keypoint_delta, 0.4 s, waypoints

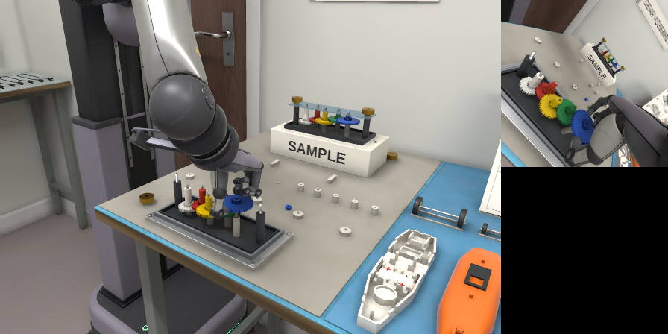R -20 286 502, 3 100 0, 60 -2 80, 26, tips 13 13 91, 13 66 91, 6 38 53, -8 36 47. Base. Camera 342, 0 40 92, 100 0 0

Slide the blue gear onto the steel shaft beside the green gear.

R500508500509501511491501487t500506499i501493499m500500500r500500500 B500500500
